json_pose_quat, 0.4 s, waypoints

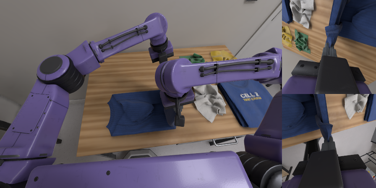R 299 -162 1072, 2 -31 -95, 6 -95 31, 5. L 524 -149 1071, 1 -31 -95, -7 95 -31, 5. Base. Head -4 58. Camera 119 -5 1482, 53 -4 -85, -7 -100 0
{"right": {"position": [0.299, -0.162, 1.072], "rotation": [0.155, 0.987, 0.031, 0.006], "gripper": 0.005}, "left": {"position": [0.524, -0.149, 1.071], "rotation": [0.002, -0.035, 0.987, -0.157], "gripper": 0.005}, "base": [0.000, 0.000, 0.000], "head": [-0.070, 1.014]}

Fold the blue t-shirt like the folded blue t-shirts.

{"right": {"position": [0.299, -0.149, 1.065], "rotation": [0.163, 0.986, 0.030, 0.005], "gripper": 0.003}, "left": {"position": [0.524, -0.136, 1.065], "rotation": [0.001, -0.035, 0.986, -0.164], "gripper": 0.002}}
